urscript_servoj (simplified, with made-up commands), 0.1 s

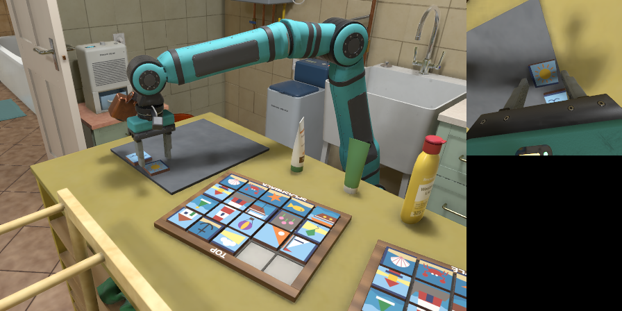R joints 21 14 85 0 80 75, 752 -271 45, 0 0 -100, 99 -11 0, 65. Camera 1180 494 507, -60 -64 -47, -73 68 1
servoj([0.3740, 0.2482, 1.4850, 0.0004, 1.4016, 1.3107])
rq_move(104)

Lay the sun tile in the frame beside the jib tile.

servoj([0.3746, 0.2499, 1.4974, 0.0005, 1.3876, 1.3101])
